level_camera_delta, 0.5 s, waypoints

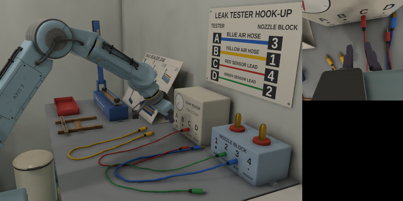R 58 342 975, 49 84 25, 45 1 -89, 26. Base. Camera 432, 0 27 96, 100 0 0

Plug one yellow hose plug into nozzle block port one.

R389518516500478500500 B500500500
